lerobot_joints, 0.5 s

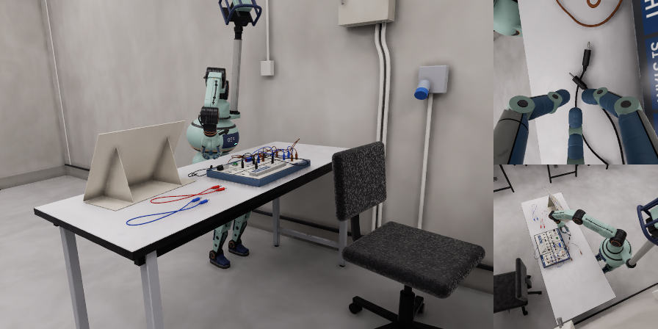R joints 50 69 50 1 91 -8, 302 -425 826, -42 39 -82, 59 -56 -58, 18, tips 0 -17 146, 15 9 147, -15 8 147. Torso joints 278. Base. Camera 1503 -1619 1174, -62 75 -23, 78 63 -3
{"j1.pos": 49.8, "j2.pos": 68.9, "j3.pos": 49.8, "j4.pos": 1.0, "j5.pos": 91.3, "j6.pos": -8.2, "grip.pos": 13, "thumb_x.pos": 0.0, "thumb_y.pos": -16.8, "thumb_z.pos": 146.1, "index_x.pos": 14.8, "index_y.pos": 8.5, "index_z.pos": 146.6, "middle_x.pos": -14.9, "middle_y.pos": 8.3, "middle_z.pos": 146.7, "t1.pos": 278.1, "forward.pos": 0.0, "left.pos": 0.0, "turn_left.pos": 0.0}

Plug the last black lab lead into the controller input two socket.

{"j1.pos": 49.6, "j2.pos": 70.1, "j3.pos": 50.7, "j4.pos": 0.6, "j5.pos": 89.2, "j6.pos": -8.8, "grip.pos": 13, "thumb_x.pos": 0.0, "thumb_y.pos": -17.6, "thumb_z.pos": 146.5, "index_x.pos": 15.5, "index_y.pos": 9.2, "index_z.pos": 146.7, "middle_x.pos": -15.3, "middle_y.pos": 8.5, "middle_z.pos": 146.5, "t1.pos": 278.2, "forward.pos": -0.2, "left.pos": 0.1, "turn_left.pos": 0.0}
